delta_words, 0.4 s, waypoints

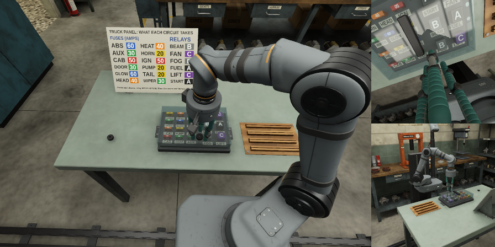R 52 547 352, 0 100 1, 93 -1 36, 37. Base. Head 2 54. Camera 647, 0 81 59, 100 0 0

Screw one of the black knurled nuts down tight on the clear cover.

R right 1 ccw 53 B500500500 E499500
